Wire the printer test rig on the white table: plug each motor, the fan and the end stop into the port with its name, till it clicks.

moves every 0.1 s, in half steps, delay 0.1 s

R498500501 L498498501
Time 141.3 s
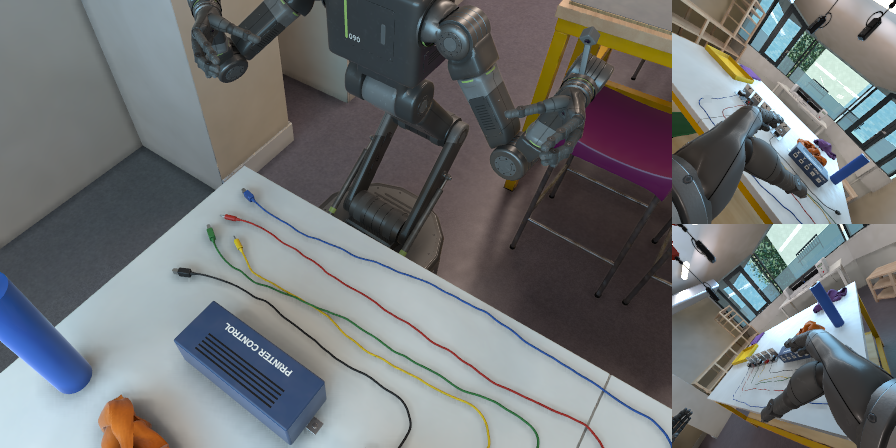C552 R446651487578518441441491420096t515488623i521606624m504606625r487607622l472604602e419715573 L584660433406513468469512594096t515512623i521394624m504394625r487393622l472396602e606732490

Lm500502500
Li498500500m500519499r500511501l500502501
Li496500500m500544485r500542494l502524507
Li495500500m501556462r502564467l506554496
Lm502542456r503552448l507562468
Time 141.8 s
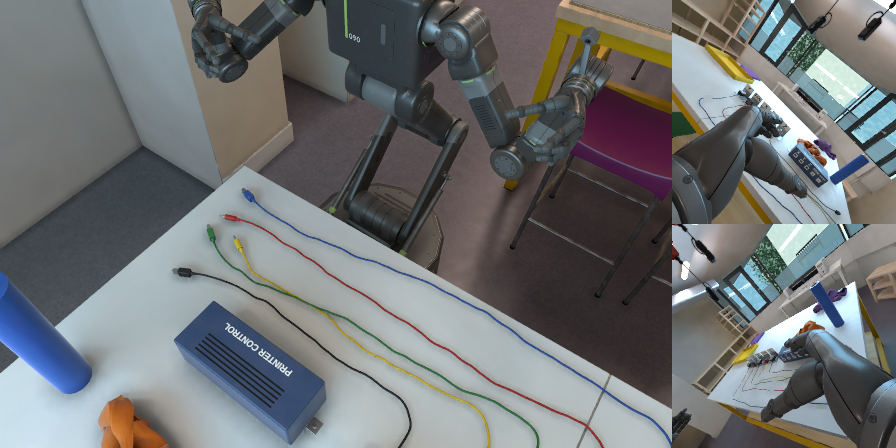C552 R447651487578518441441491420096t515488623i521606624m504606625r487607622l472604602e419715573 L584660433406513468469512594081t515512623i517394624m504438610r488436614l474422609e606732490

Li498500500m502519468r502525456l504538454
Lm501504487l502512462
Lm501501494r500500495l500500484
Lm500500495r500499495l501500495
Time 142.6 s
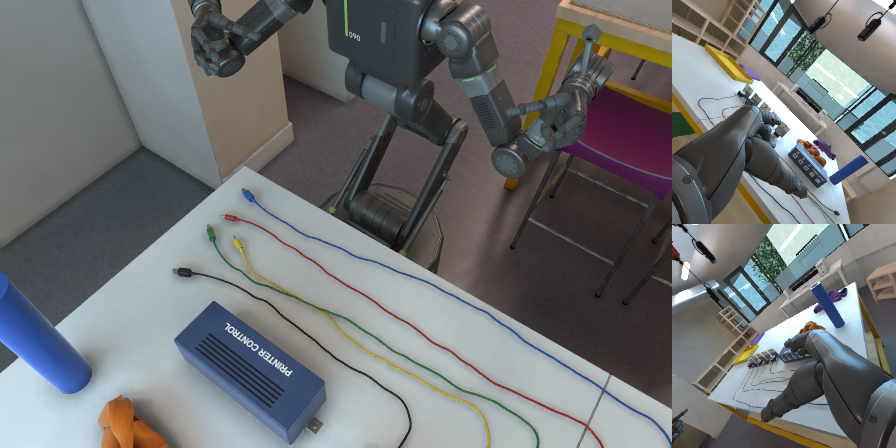C552 R447647487578518441441491420096t515488623i521606624m504606625r487607622l472604602e416709577 L584656433406513468469512594072t515512623i516395624m506457574r490460567l479461560e608729491

R497438503e475412536 L497436503e522442510
R496442501e482420530 L498440501e517444510
R498450499e488430524 L498448499e511448509
R498456499e492438523 L498454499e508454512
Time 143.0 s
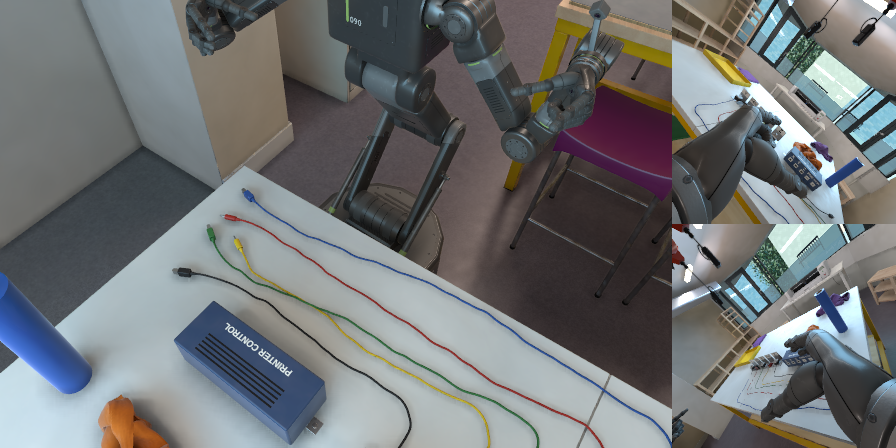C552 R447636488578519441441491420096t515488623i521606624m504606625r487607622l472604602e412693583 L584645433406513468469512595072t515512623i516395624m506457574r490460566l479461560e612718493

R496456499e492438521 L496454499e508454512
R496460499e492440523 L496458501e506456515
R496470499e493448527 L498468501e499464519
Re494466523 L498484501e501482516
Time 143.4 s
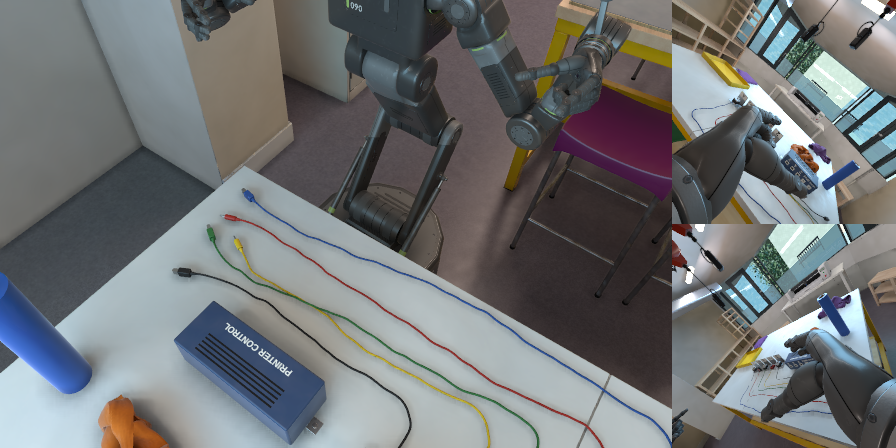C552 R446629487578518441441491420096t515488623i521606624m504606625r487607622l472604602e410681588 L584638433406513468469512594072t515512623i516395624m506457574r490460566l479461560e613709496

hold
hold
hold
hold
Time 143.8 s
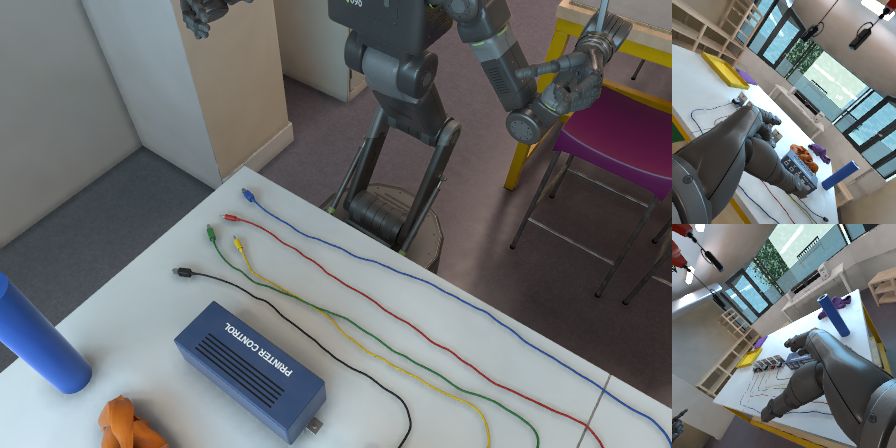C552 R446629487578518441441491420096t515488623i521606624m504606625r487607622l472604602e410680589 L584637433406513468469512594072t515512623i516395624m506457574r490460566l479461560e613709497

hold
B504504500
B512514499
L498500494 B522526498
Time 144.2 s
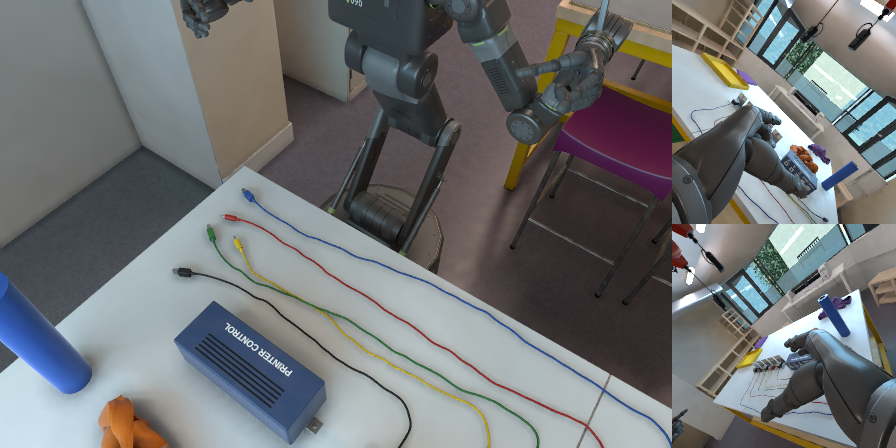C552 R446628487578518441441491420096t515488623i521606624m504606625r487607622l472604602e410680586 L584636432406513468469512594072t515512623i516395624m506457574r490460566l479461560e613708494

B530535498
B535541498
B537544498
B535541497
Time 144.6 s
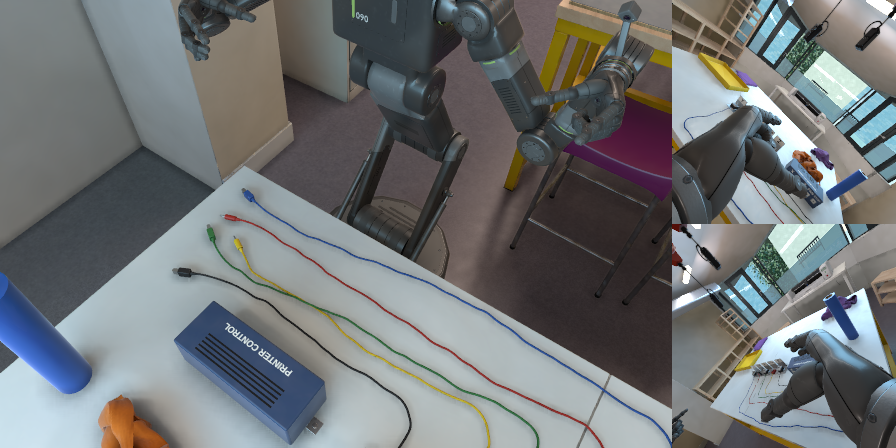C552 R450629463578519440441491420096t515488623i521606624m504606625r487607622l472604602e414679565 L587638407406513469470511595072t515512623i516395624m506457574r490460566l479461560e617708472

B529533498
B520522499
B510511499
hold
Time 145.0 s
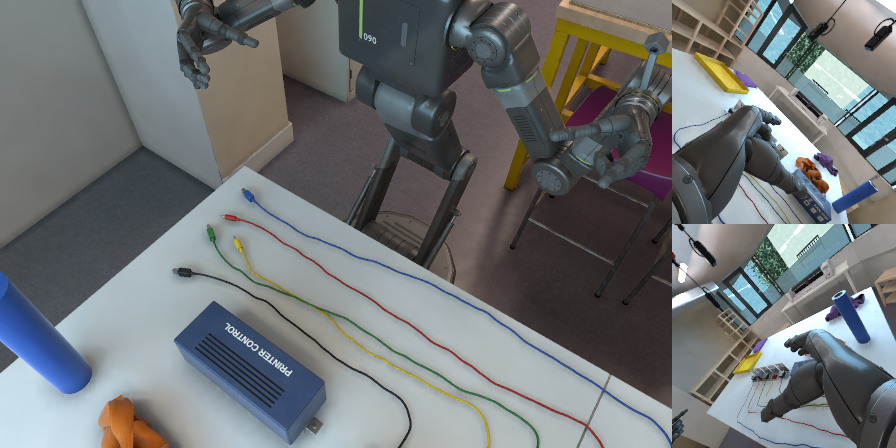C552 R452629449578519440440491420096t515488623i521606624m504606625r487607622l472604602e417680553 L588638392406514469471511595072t515512623i516395624m506457574r490460566l479461560e619708458

hold
hold
hold
hold
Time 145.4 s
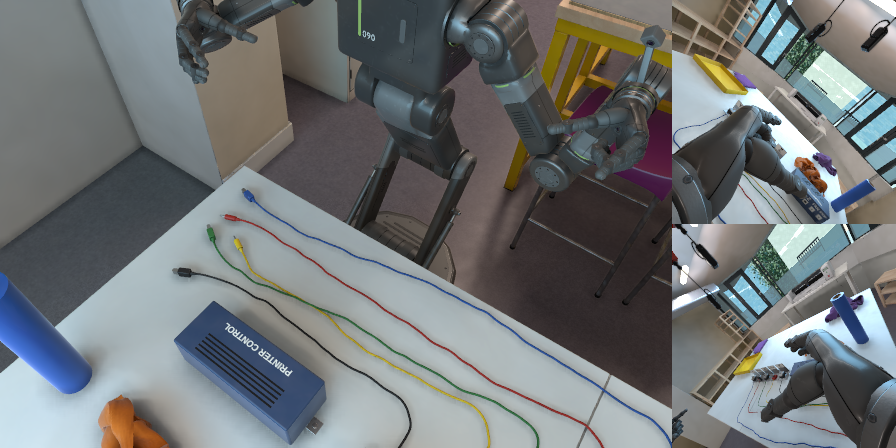C552 R451628452578518440440491420096t515488623i521606624m504606625r487607622l472604602e417679553 L588637395406513469471512595072t515512623i516395624m506457574r490460566l479461560e618708458

hold
hold
hold
hold
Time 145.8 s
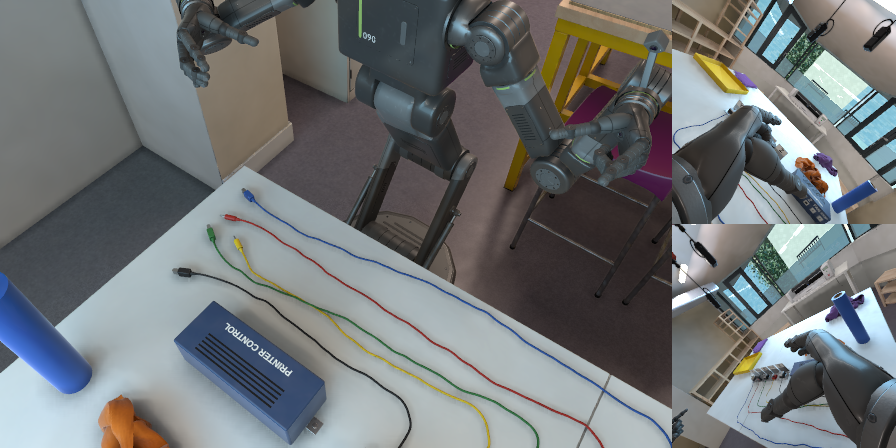C552 R452628450578519440440491420096t515488623i521606624m504606625r487607622l472604602e417679553 L588637394406513469471512595072t515512623i516395624m506457574r490460566l479461560e618708458

hold
hold
L493512490t500496501i500504501
L485526477499502498500t500490501i500509501
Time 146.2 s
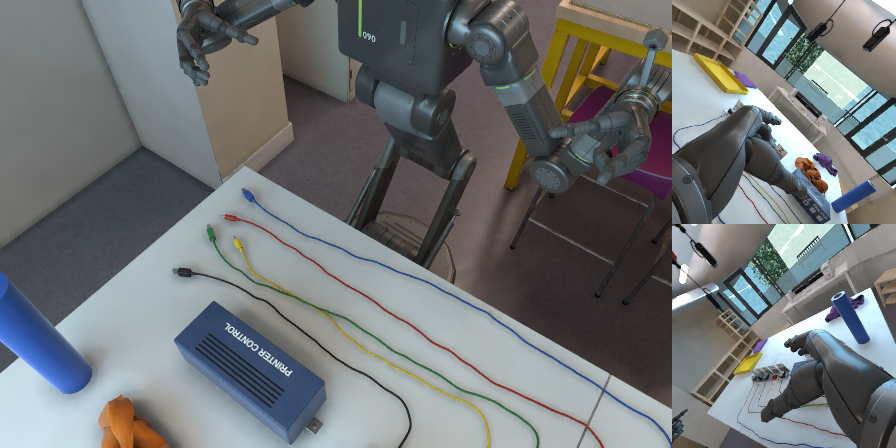C552 R452628451578518440440491420096t515488623i521606624m504606625r487607622l472604602e417679553 L588638394406513469471512595071t515512623i516396624m506457574r490460566l479461560e618709458

L471546465499504496500t500489501i500511501
L458558458499506496500t500488500i499513497
L444568460498506494500t500490495i499513489
L436570467498508492500t500488488i501514483
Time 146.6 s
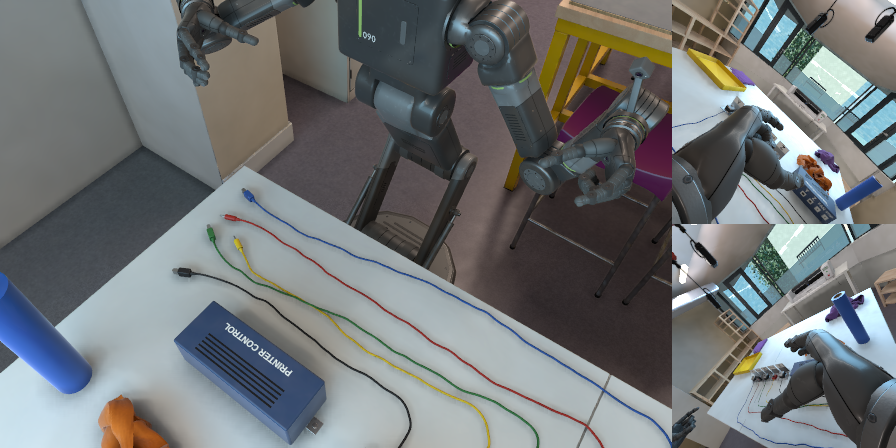C552 R452628451578518440440491420096t515488623i521606624m504606625r487607622l472604602e417679553 L581649386405516472474513596047t515496624i515413622m506457574r490460566l479461560e612714461

L429566478497510490500t500488483i501511486
L425562485497512490500t501491487i502510493
L420560491497514489500t501489492i501510498
L418556498496514487500t501489497i501505499
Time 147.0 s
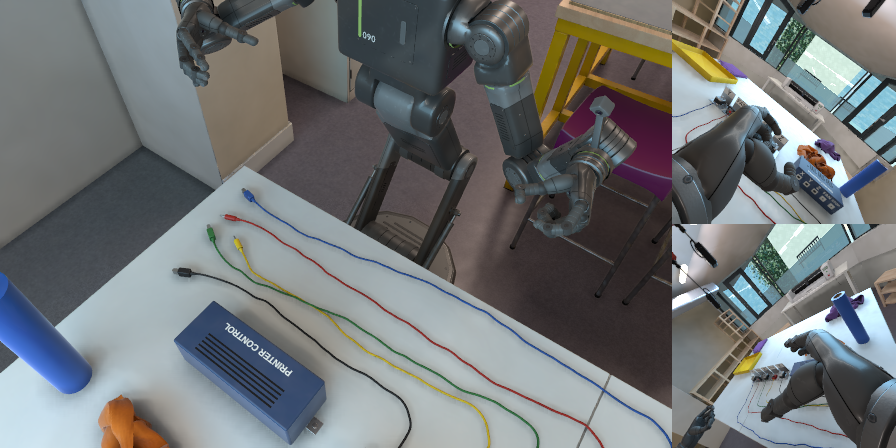C552 R452628451578518440440491420096t515488623i521606624m504606625r487607622l472604602e417679553 L567662383404521480483517597026t516483607i517428608m506457574r490460566l479461560e605718465

L415554503495518483500t500493499i500505500
L414550507495520483500t500499500i500503500
L413550509494522481500t500501500
L414548513494522481500t500501500
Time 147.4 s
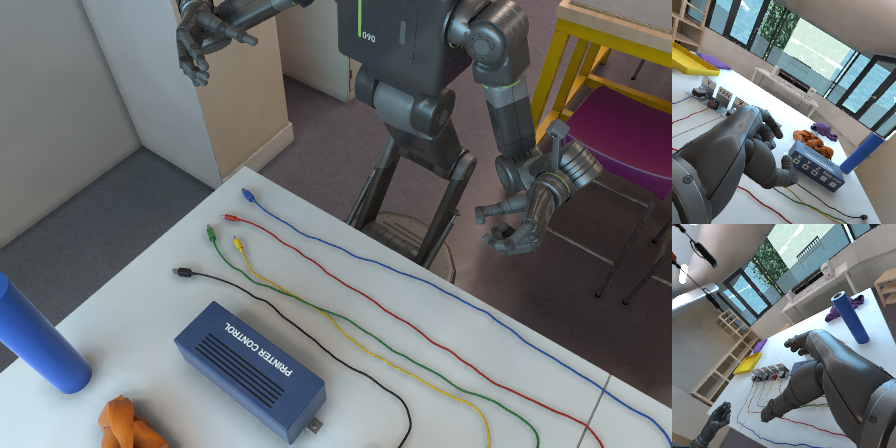C552 R452628451578518440440491420096t515488623i521606624m504606625r487607622l472604602e417679553 L550673384406532491498521598017t517477606i517432608m506457574r490460566l479461560e602720467

L413546516494524479500t501496500e488500487
L413544518493526477500t500498499i500503499r500500499e490498480
L412542518493530475500t500499500i500501500e493494471
L410540521492530473500t500499500i500502500
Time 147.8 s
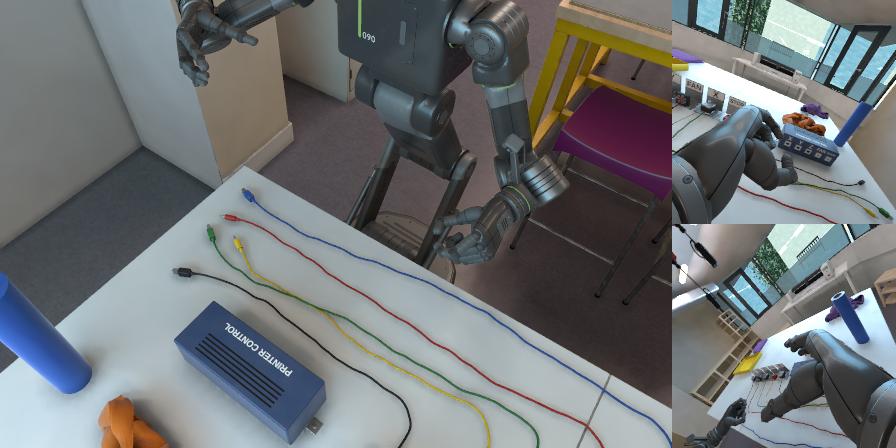C552 R451628451578518440440491420096t515488623i521606624m504606625r487607622l472604602e417679553 L533682388411545505518524595014t517475606i517434607m506457574r490460566l479461560e600719463

L411538523492532473500t500496499i500504499m500500498r500500498l500499498
L409540525493532471500t500498500i500499500m500500501r500500501l501500500
L410538527491532471500m500500501r500500501l500500501
L411536529491532471500t500501501
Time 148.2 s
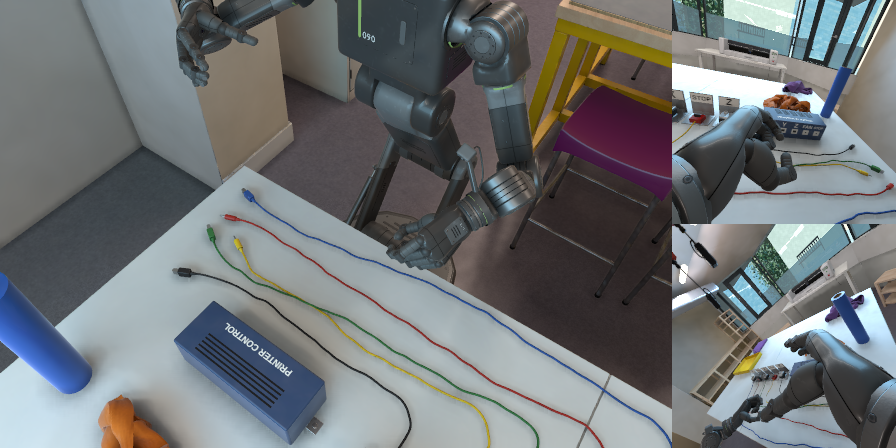C552 R451629450578518440440491420096t515488623i521606624m504606625r487607622l472604602e417679553 L516691393424562520542524588012t517472606i517434607m506457574r490460566l479461559e598717454

L409536532492532473500
L411534531492530473500e453486449
L410534533493528475500
L410534533493528477500
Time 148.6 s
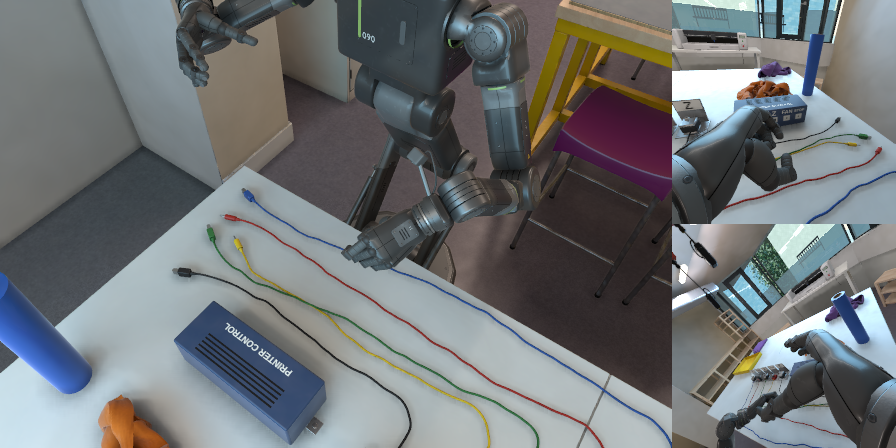C552 R451629450578518440440491420096t515488623i521606624m504606625r487607622l472604602e417679553 L499698399442575531563518575013t517473606i517433608m506457574r490460566l478461560e590714444

L408536536494526479500
L411536537494524479500
L413534539494522481500
L414534541495520483500
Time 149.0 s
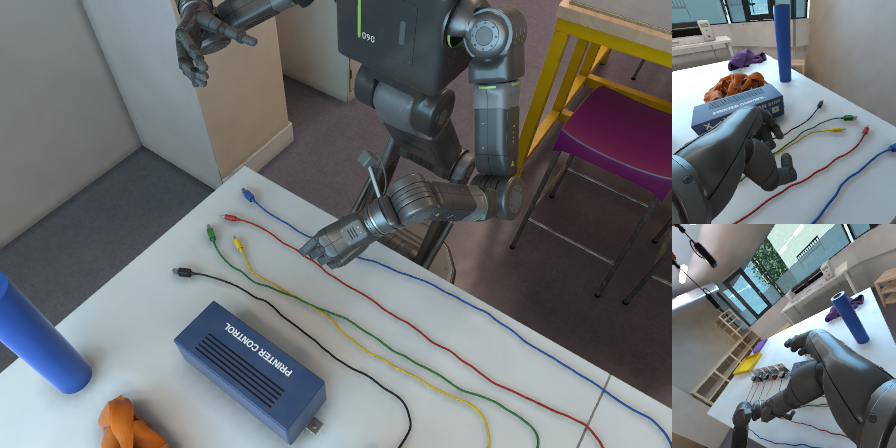C552 R451629450578518440440491420096t515488623i521606624m504606625r487607622l472604602e417679553 L482706406459584536577511563013t517473606i517433608m506457574r490460566l478461560e578711438

L414534541493518485500
L415536542494516487500
L415536542495514489500
L417536542497512490500
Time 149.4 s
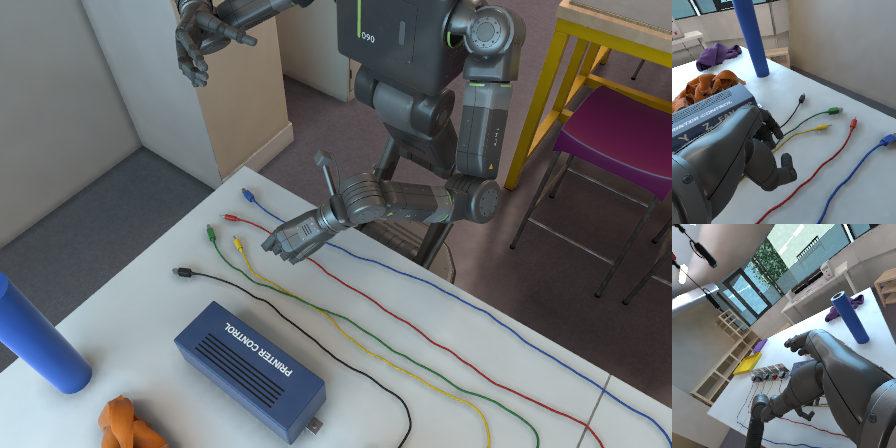C552 R451629450578518440440491420096t515488623i521606624m504606625r487607622l472604602e417679553 L466714414471588537585505553013t517473606i517433608m506457575r490460566l478461560e564709437

L417536544498510492500e435488505
L420538545498508492500e445482498
L429540542498506494500e459476489
L440538537499506496500e468474485
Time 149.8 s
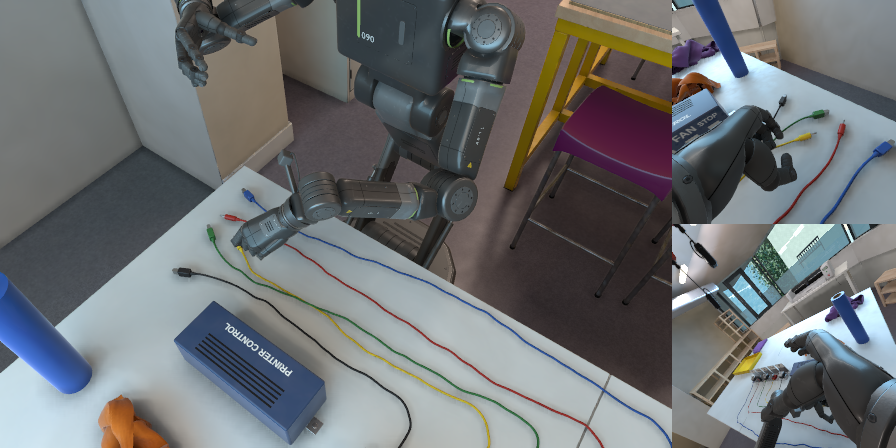C552 R451629451578518440440491420096t515488623i521606624m504606625r487607622l472604602e417679553 L450722423479590538588501548013t517473606i517433608m506457575r490460566l478461560e553706436

L462530526e481482487
L480522518e491490490
L494510508498500501500
hold
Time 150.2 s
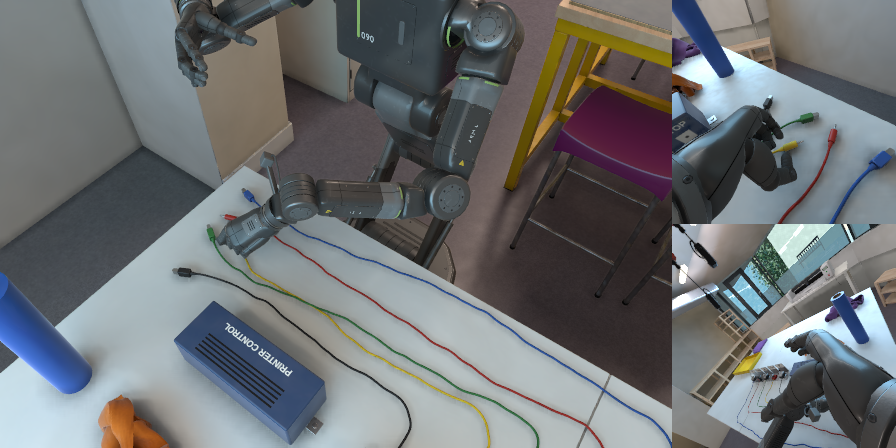C552 R451629451578518440440491420096t515488623i521606624m504606625r487607622l472604602e417679553 L444727426481591538589500546013t517473606i517433608m506457575r490460566l478461560e550703435

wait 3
L502498501
hold
L505496503
hold
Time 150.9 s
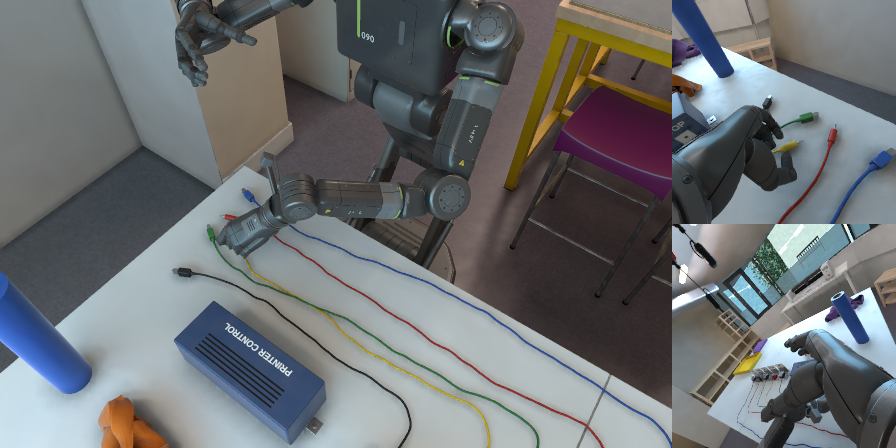C552 R451629451578518440440491420096t515488623i521606624m504606625r487607622l472604602e417679553 L444727426480591537589500546013t517473606i517433608m506457575r490460566l478461560e550703435

hold
hold
L500500494
L497502489
L493506483
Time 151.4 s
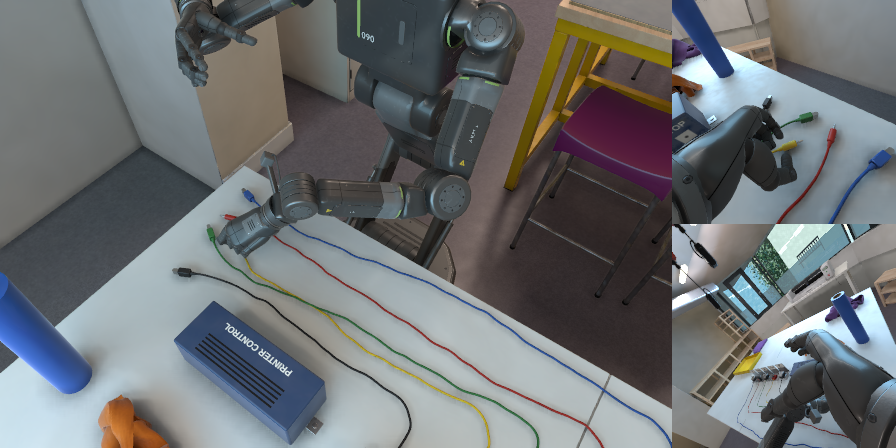C552 R451629451578518440440491420096t515488623i521606624m504606625r487607622l472604602e417679553 L444727426481591537589500546013t517473606i517433608m506457575r490460566l478461560e550703434

L493510483502498499500
L494510487
L496508495
hold
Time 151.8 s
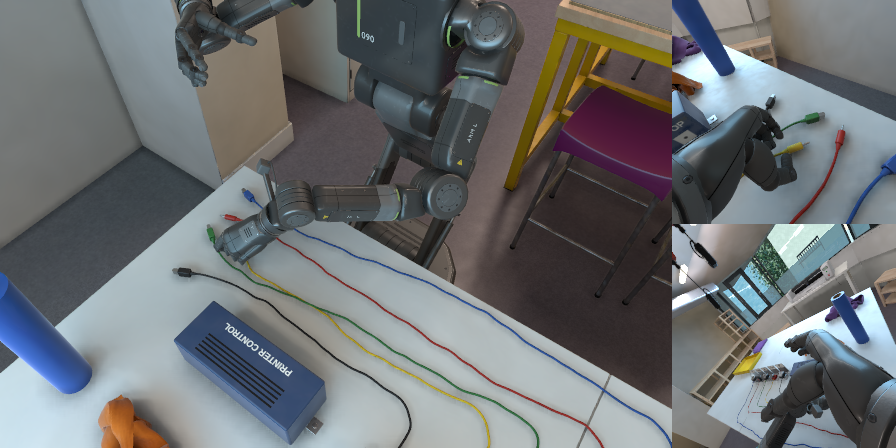C552 R451629451578518440440491420096t515488623i521606624m504606625r487607622l472604602e417679553 L443729423481591538588499547013t517473606i517433608m506457575r490460566l478461560e548702434

hold
hold
L501506504
L500514506
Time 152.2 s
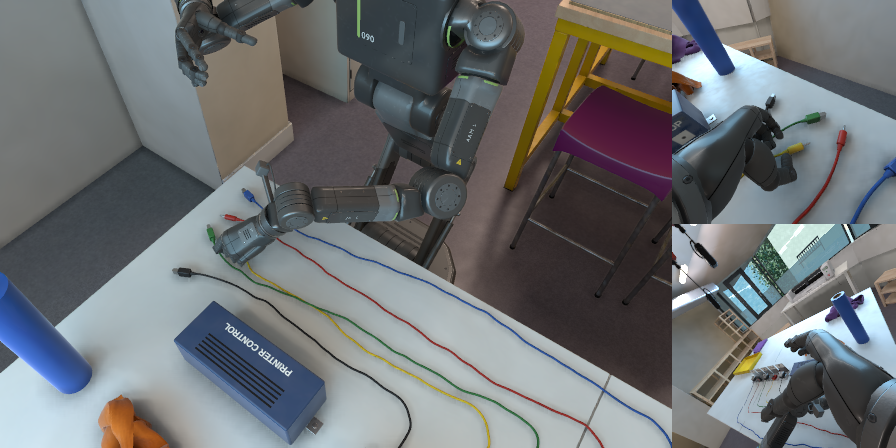C552 R451629451578518440440491420096t515488623i521606624m504606625r487607622l472604602e417679553 L442730423481591538588500547013t517473606i517433608m506457575r490460566l478461560e548702435

L497526511
L496530514499502502500
L498526513
L498516509
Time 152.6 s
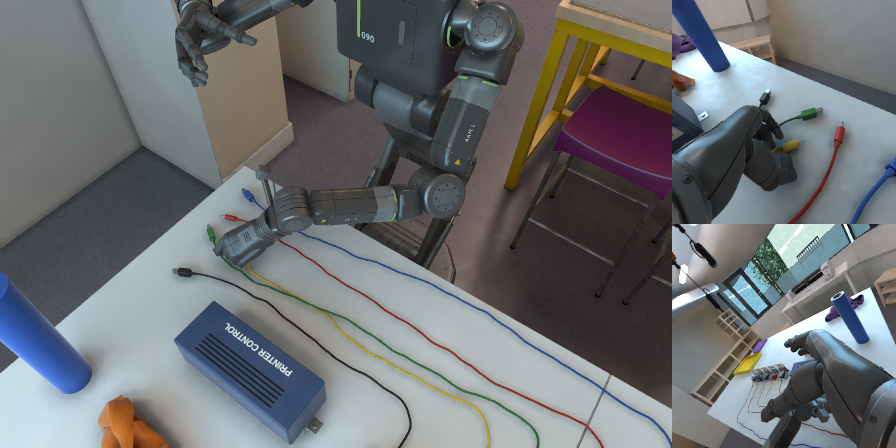C552 R451629451578518440440491420096t515488623i521606624m504606625r487607622l472604602e417679553 L441735426480591538589500546013t517473606i517433608m506457575r490460566l478461560e548704437

L501506504
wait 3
L502500501
hold
hold
Lt500495500i500505500
hold
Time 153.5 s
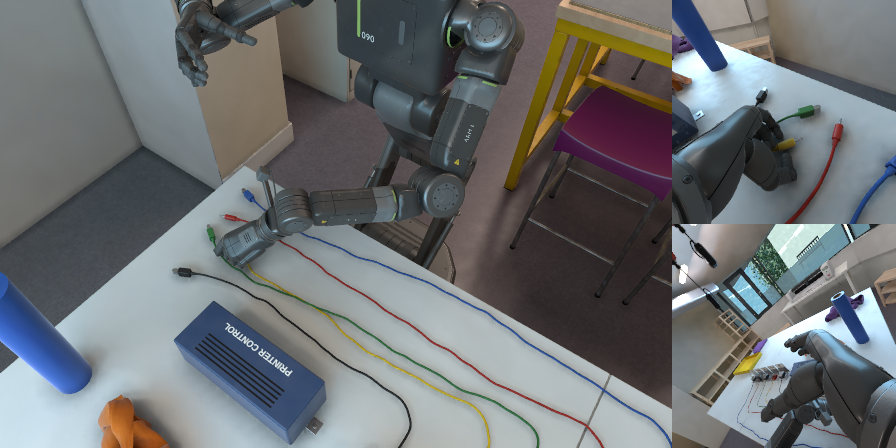C552 R451629451578518440440491420096t515488623i521606624m504606625r487607622l472604602e417679553 L441736426480591537589500546012t517472606i517434608m506457574r490460566l478461560e548704437

hold
Li501505500
L502500499i501505500
Lt500499500
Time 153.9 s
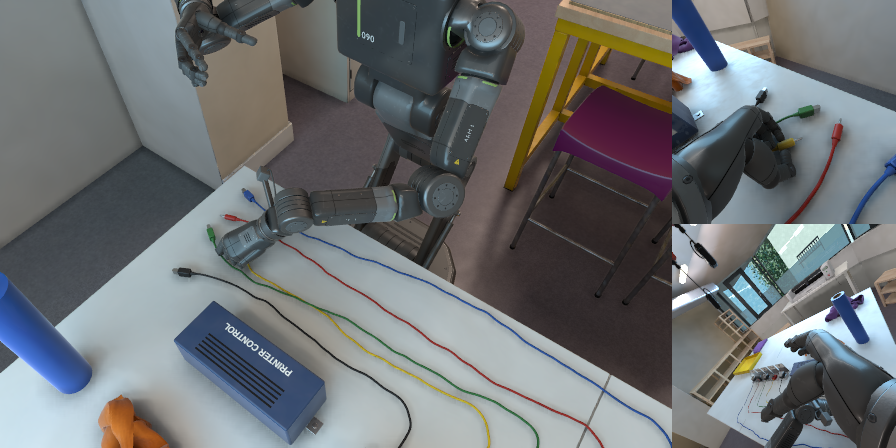C552 R451629451578518440440491420096t515488623i521606624m504606625r487607622l472604602e417679553 L441736426480591537589501546004t518468606i518440608m506457574r490460566l478461560e548704437

Lt500497500i500505500
Li500505500
Lt500501500i500501500
Lt500498499i500502498m500500499r500500499l501500499
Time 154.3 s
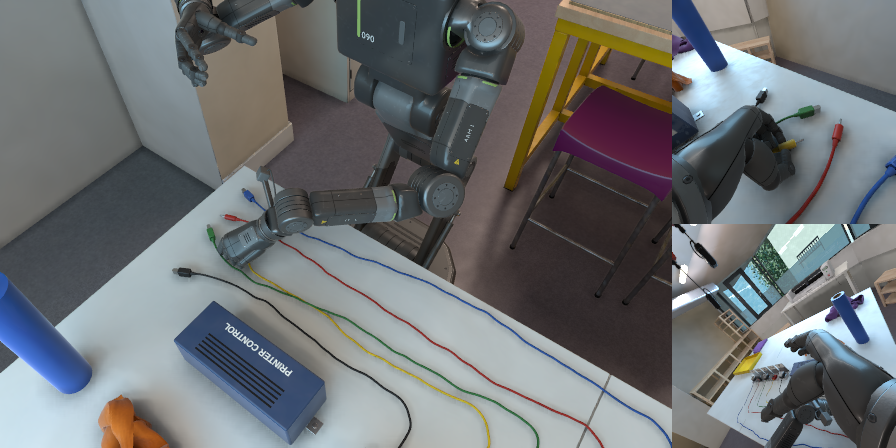C552 R451629451578518440440491420096t515488623i521606624m504606625r487607622l472604602e417679553 L441736426480591537589501546002t518467606i518443608m506457574r490460566l478461560e548704437

Lt500496498i501504497m500500497r500500497l501500497
Lt500494497i501505497
Lt500495498m500500497r500500497l501500497
Li501505498m500500497r500500497l501499497
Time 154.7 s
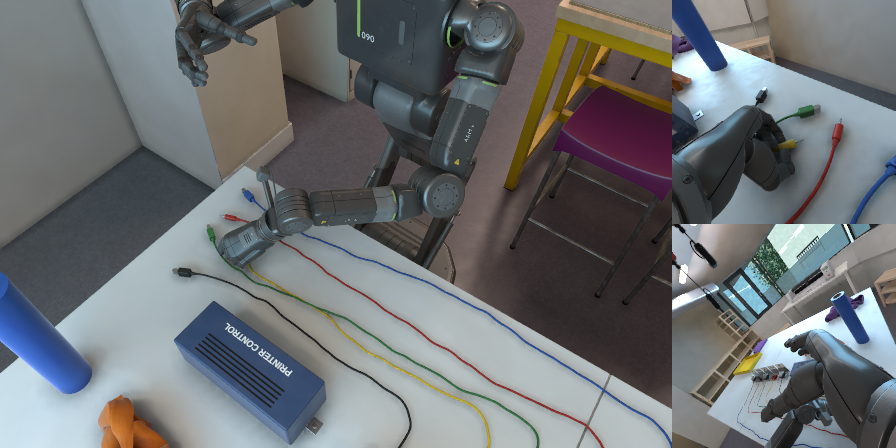C552 R451629451578518440440491420096t515488623i521606624m504606625r487607622l472604602e417679553 L441736426480591537589501546001t518466605i519443607m506457571r490460563l479461557e548704437

Lt500498499i500503499m500500497r500500497
Lt500497499i500504499m500500497r500500497l500500498
Lm500500497r500500497l500500498
L502496499t500495498i501505498m500500497l500500498
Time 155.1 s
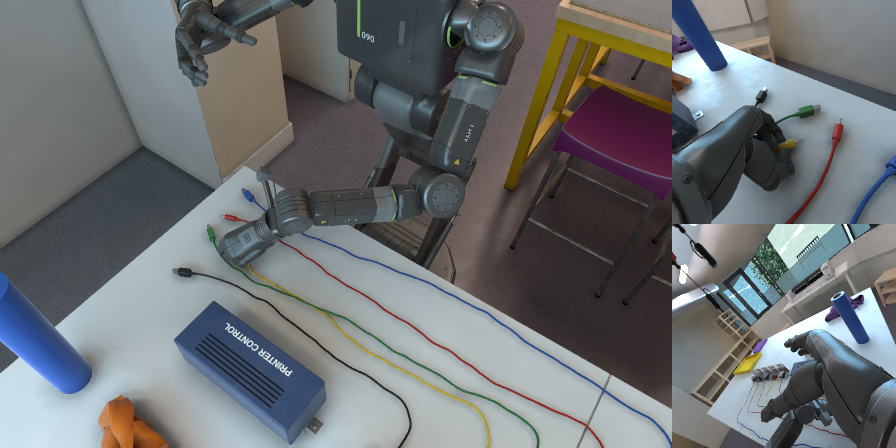C552 R451629451578518440440491420096t515488623i521606624m504606625r487607622l472604602e417679553 L441736426480591537589501546001t518466606i518443608m506457568r490460560l479460554e548704437

L502492499i501506497m500500497r500499498l500499498
L502486499502498499500t500496498i501505497m500500497r500499498
L505476496504492499500t501498499i501503498m500499498l500499499
L508468493508484500500i500503499m500499500r500498500l500499500
